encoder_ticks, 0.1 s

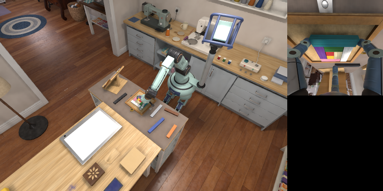R joints 0 22 103 -35 49 53, 472 -109 904, 2 -43 -90, 87 -43 22, 117, tips 0 -73 147, 59 35 147, -49 29 148. Torso joints 210. Base. Camera 1125 480 2126, -47 -41 -79, -66 76 0
2050,2301,3218,1654,2605,2648,117,0,-73,147,59,35,147,-49,29,148,210,0,0,2048

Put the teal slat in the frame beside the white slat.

2056,2303,3220,1652,2598,2645,101,0,-67,148,53,26,148,-49,29,148,210,0,0,2048
